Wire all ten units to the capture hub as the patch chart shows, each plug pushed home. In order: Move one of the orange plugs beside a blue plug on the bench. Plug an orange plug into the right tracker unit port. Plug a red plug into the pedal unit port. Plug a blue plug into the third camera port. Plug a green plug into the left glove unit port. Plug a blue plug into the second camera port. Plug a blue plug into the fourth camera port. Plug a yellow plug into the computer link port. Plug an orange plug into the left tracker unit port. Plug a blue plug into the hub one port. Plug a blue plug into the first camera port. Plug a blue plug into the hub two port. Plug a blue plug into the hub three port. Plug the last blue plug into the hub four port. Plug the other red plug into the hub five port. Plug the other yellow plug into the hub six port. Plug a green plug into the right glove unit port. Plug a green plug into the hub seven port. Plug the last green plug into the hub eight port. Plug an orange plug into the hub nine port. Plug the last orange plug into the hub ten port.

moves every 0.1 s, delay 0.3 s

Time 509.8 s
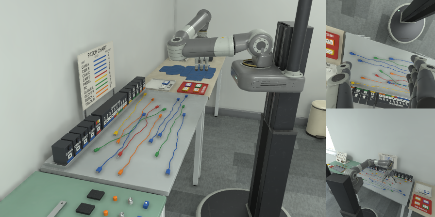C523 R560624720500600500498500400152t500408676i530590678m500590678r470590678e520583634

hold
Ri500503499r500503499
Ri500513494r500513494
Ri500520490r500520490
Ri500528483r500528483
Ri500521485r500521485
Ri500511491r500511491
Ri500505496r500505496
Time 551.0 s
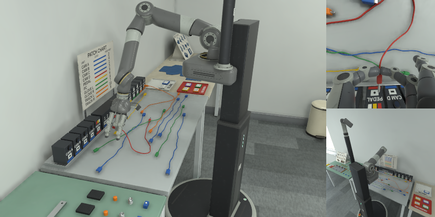C523 R441688615489599490475488404000t500486658i530596676m500507660r470594677e477547682

R495503501
R497501500
hold
hold
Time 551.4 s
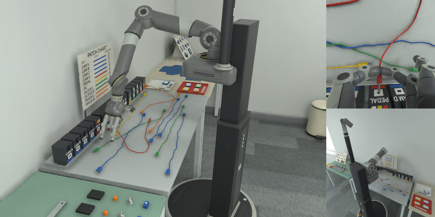C523 R436691617489599490475488404000t500486658i530596676m500507660r470594677e476551682

R500500501
R498499501500500497500
R495498502499501493500
R494498502499501492500
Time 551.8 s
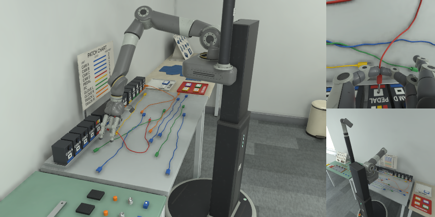C523 R436691617489599491475488404000t500486658i530596676m500507660r470594677e476551682

R494499501499500492500
R494499501499500492500
R494499501499501493500
R494500502499501494500
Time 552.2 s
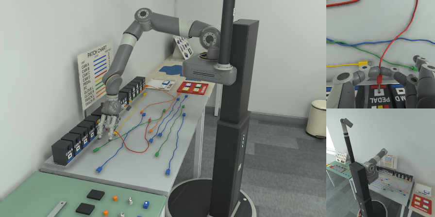C523 R433691617500599490473490404000t500486658i530596676m500507660r470594677e476555684

R495501501499500496500
R496502500
R497502500
R498503501
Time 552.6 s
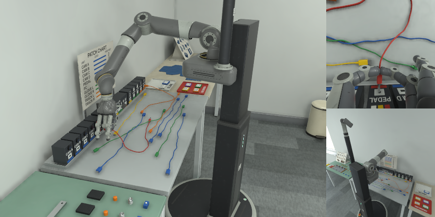C523 R431691618509599488472491405000t500486658i530596676m500507660r470594677e475560684

R498502501
R498500501
R498498501501499505500
R498498502504495513500
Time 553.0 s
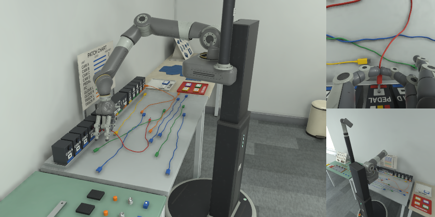C523 R430692618509599488472491405000t500486658i530596676m500507660r470594677e475561683

R498498501505493517500
R498498500504494516500e501476490
R497498500502495512500
R496499502
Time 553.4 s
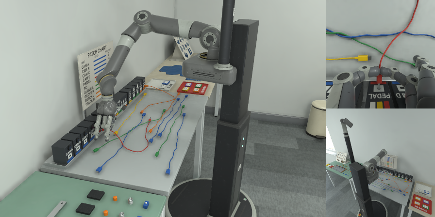C523 R429691619494600493479491403000t500486658i530596676m500507660r470594677e475554681

R494499502
R492499503
R493499502
R493499502
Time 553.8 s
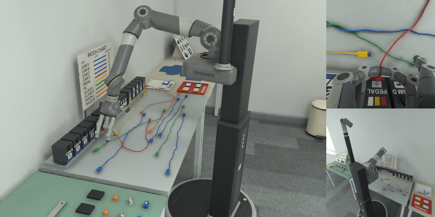C523 R427691619484598493484491402000t500486658i530596676m500507660r470594677e475550679

R492499503
R491499503
R490498504
R489498504
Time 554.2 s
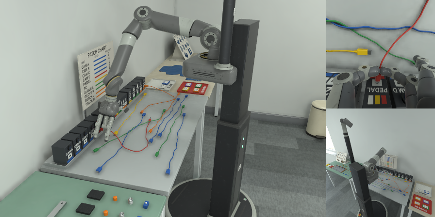C523 R426691619484599493484491402000t500485658i530596676m500508660r470594677e475551679

R488499504
R488499504
R490498503
hold
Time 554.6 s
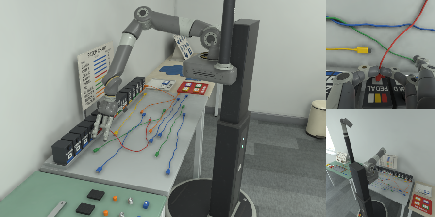C523 R424691620484598494484491402000t500485659i530596676m500508660r470594677e475552679

R493498502
hold
hold
R497499501i500502499m500494496r500503498
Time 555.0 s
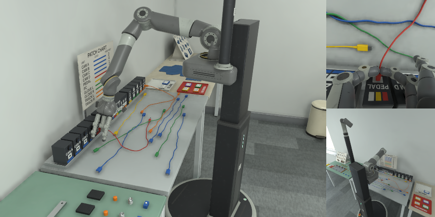C523 R423691620484599494484491402000t500485659i530596676m500508660r470594677e475552679

R501499501t500501498i500513493m500500498r500515492
R501499500t500496499i500523486m500508499r500522487
R501499500t500494500i500519488m500510500r500525483
Rt500494500i500515489m500510501
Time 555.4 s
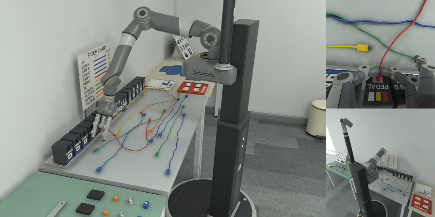C523 R423691620484598494484491402000t500485659i530599675m500508660r470599674e475551679

R501498499i500510492m500505501r500510492
R502487494500497500500
R504476485500493500500
R505477467501483499500
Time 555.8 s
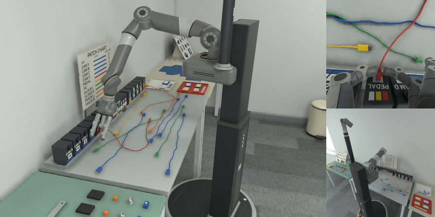C523 R423691620484598494484491402016t500480658i530621660m500518660r470623658e475551679

R505484449501473499500e494501479
R504490441501470499500e491510474
R504493441501470499500
R505497440501469499500
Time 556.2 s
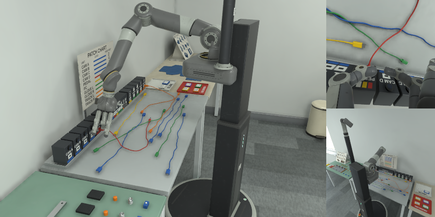C523 R426682605486599490510492401016t500479658i530625657m500518660r470625657e475547673

R505501440501468499500
R504505440501469499500
R504507441501470500500e495527457
R504509447500472500500
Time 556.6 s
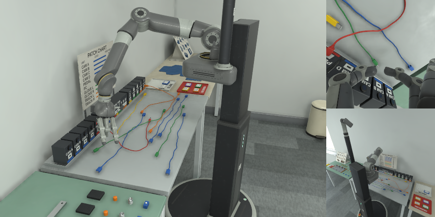C523 R428680578493599487555493417016t500479658i530625657m500518660r470625657e471553657

R503510453500475500500
R503508463500480501500
R503506472500485501500
R501504482500490501500
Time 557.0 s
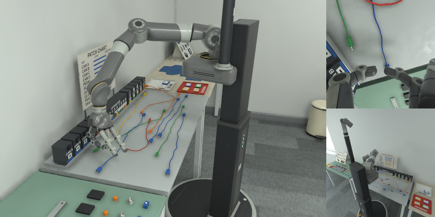C523 R430684554500599487585493448016t500479658i530625657m500518660r470625657e470565638

R500502489500494501500
R500501494
R501501497499499500500
R500500500
